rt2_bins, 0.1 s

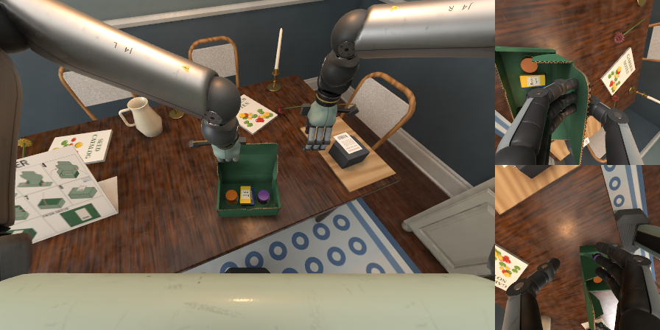R 551 -207 1044, 1 0 -100, -100 -1 -1, 55, tips 0 -37 145, 23 36 147, 0 36 146, -23 36 147. L 520 60 1023, 48 2 -88, 88 2 48, 0, tips 0 10 145, 23 -7 146, 0 -6 146, -23 -7 146. Base. Head 0 55. Camera 127 -1 1499, 57 0 -82, 0 -100 0

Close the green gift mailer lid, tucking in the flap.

0 128 128 128 128 128 128 142 128 128 128 128 128 128 128 128 128 128 128 128 128 128 127 129 117 128 255 128 128 128 128 128 128 128 128 128 128 128 128 128 128 128 128 128
